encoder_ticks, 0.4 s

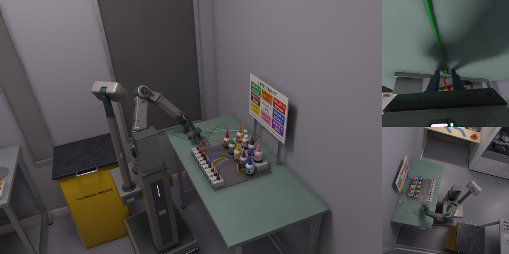R joints 24 41 -60 127 -25 24 -75, 38 -439 18, -64 -29 -71, 42 -91 0, 28. Torso joints 427. Base. Camera -1606 340 1295, 78 -33 -53, -44 -89 -9
2316,2513,1369,3493,1759,2322,1190,28,427,0,0,2048

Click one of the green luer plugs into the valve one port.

2322,2521,1374,3493,1761,2314,1193,16,427,0,0,2048
